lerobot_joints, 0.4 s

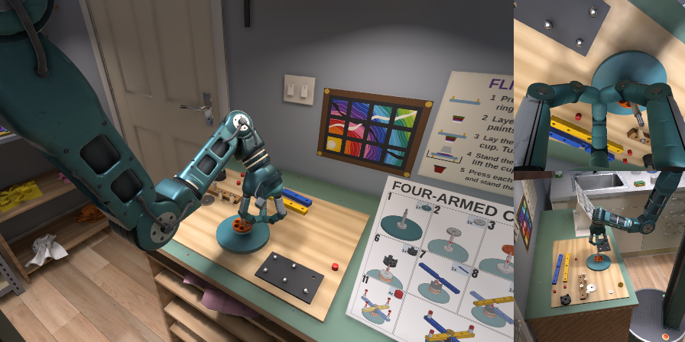R joints -20 11 103 -43 -108 -106, 436 56 99, 0 -1 -100, -34 94 -1, 0, tips 0 -8 137, 8 4 137, -7 4 137. Torso joints 767. Base. Camera 115 -361 547, 51 70 -50, 80 -59 -1
{"j1.pos": -20.5, "j2.pos": 11.1, "j3.pos": 103.3, "j4.pos": -43.3, "j5.pos": -108.4, "j6.pos": -106.0, "grip.pos": 0, "thumb_x.pos": 0.0, "thumb_y.pos": -7.6, "thumb_z.pos": 137.2, "index_x.pos": 7.6, "index_y.pos": 4.4, "index_z.pos": 136.9, "middle_x.pos": -6.8, "middle_y.pos": 3.9, "middle_z.pos": 137.2, "t1.pos": 766.7, "forward.pos": 0.0, "left.pos": 0.0, "turn_left.pos": 0.0}

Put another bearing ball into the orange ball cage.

{"j1.pos": -19.4, "j2.pos": 10.7, "j3.pos": 103.4, "j4.pos": -42.9, "j5.pos": -108.0, "j6.pos": -106.2, "grip.pos": 0, "thumb_x.pos": 0.0, "thumb_y.pos": -6.6, "thumb_z.pos": 135.2, "index_x.pos": 6.2, "index_y.pos": 3.2, "index_z.pos": 134.7, "middle_x.pos": -5.4, "middle_y.pos": 2.7, "middle_z.pos": 135.1, "t1.pos": 766.7, "forward.pos": 0.0, "left.pos": 0.0, "turn_left.pos": 0.0}
